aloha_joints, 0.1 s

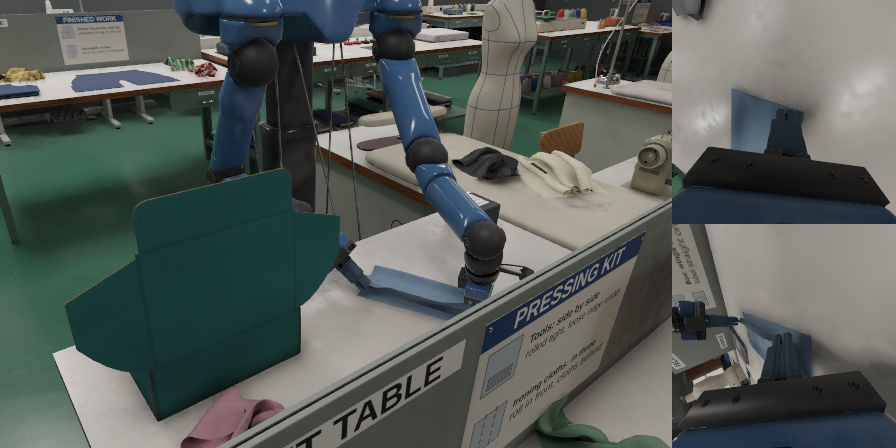R joints -6 -32 128 25 -49 -125, 391 -115 39, 69 38 -61, -51 -35 -79, 2. L joints -24 50 37 -13 -101 -129, 617 34 38, -12 30 -94, 45 -83 -33, 2. Torso joints 643. Base. Camera 1158 -789 724, -70 54 -46, 60 80 3
[-0.415, 0.876, 0.641, -0.233, -1.756, -2.250, 0.02, -0.100, -0.565, 2.236, 0.429, -0.847, -2.182, 0.02, 0.643, 0.000, 0.000, 0.000]

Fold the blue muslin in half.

[-0.418, 0.923, 0.512, -0.235, -1.682, -2.230, 0.00, -0.080, -0.560, 2.199, 0.454, -0.827, -2.197, 0.00, 0.643, 0.000, 0.000, 0.000]
